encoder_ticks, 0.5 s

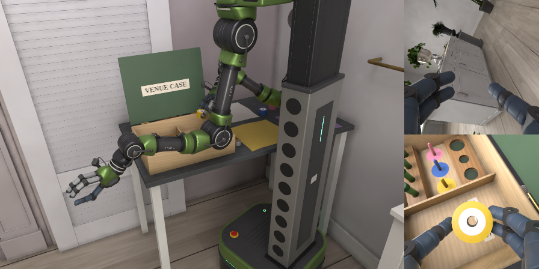R joints -47 -1 126 44 -93 86, 330 171 143, 35 47 -81, 80 -60 0, 41, tips 0 -29 144, 12 29 147, -12 29 146. L joints 79 8 98 6 -66 20, 193 843 105, 2 98 -22, 31 -21 -93, 44, tips 0 31 146, 12 -30 147, -12 -30 146. Torso joints 589. Base. Camera -662 1035 715, 67 -58 -46, -67 -74 -4
1514,2038,3487,2543,987,3024,41,0,-29,144,12,29,147,-12,29,146,2942,2134,3165,2114,1301,2271,44,0,31,146,12,-30,147,-12,-30,146,589,0,0,2048

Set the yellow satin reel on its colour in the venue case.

1459,2249,3179,2604,906,2895,26,0,-14,140,12,16,144,-12,17,144,2942,2132,3167,2114,1301,2271,44,0,31,145,12,-31,147,-12,-31,147,589,0,0,2048
